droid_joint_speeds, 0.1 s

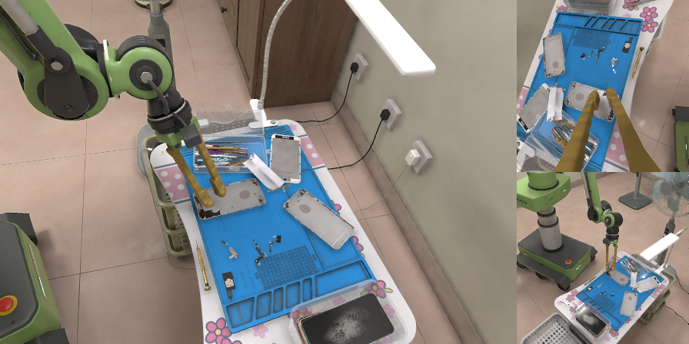R joints 15 54 164 -21 72 65, 706 -267 66, 20 -41 -89, -96 -26 -9, 14. Torso joints 160. Camera 538 -599 620, 39 47 -79, 84 -54 9

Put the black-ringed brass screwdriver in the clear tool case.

[0.21, -0.02, 0.02, 0.00, 0.14, 0.51, 0.85, 0.000]
